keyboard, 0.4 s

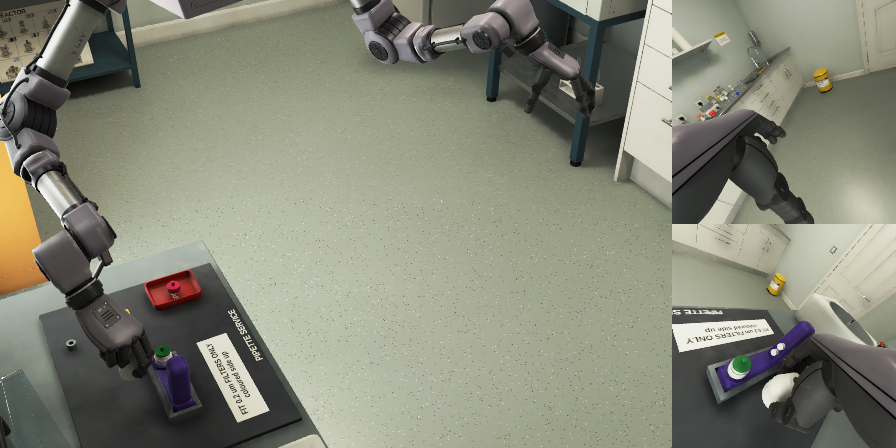R -382 1118 1111, 0 100 0, 83 0 -56, 32, tips 14 23 124, 23 70 125, 5 70 125, -12 41 58, -27 38 54. L 435 929 1627, 6 99 -12, -94 9 32, 96, tips 15 12 123, 26 -105 124, 5 -106 125, -16 -106 122, -40 -102 103. Base. Camera 1990, -1 60 80, 100 2 0

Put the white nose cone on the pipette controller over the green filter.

R> d16 r12 w17 q28 x15 ring 0 1 -2 little 0 1 -1
